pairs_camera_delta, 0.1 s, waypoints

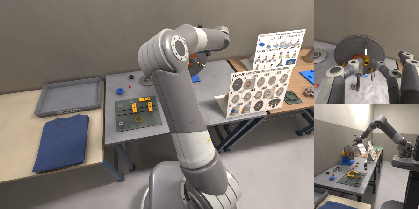R 248 -359 882, -5 -28 96, 93 -36 -6, 17, tips 0 -22 176, 30 98 176, 0 18 178, -30 95 177. Base. Head 0 54. Camera 1694, 0 -59 -81

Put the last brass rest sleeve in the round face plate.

position x=-1 y=-1 z=+1 rotation rx=+0.5 ry=+1.3 rz=+0.9 grip=-15 thumb thumb_x=+0 thumb_y=+8 thumb_z=-3 index index_x=+0 index_y=+0 index_z=+0 middle middle_x=+0 middle_y=-16 middle_z=-6 ring ring_x=+0 ring_y=+0 ring_z=+0 | base forward=+0 left=+0 turn_left=+0.0
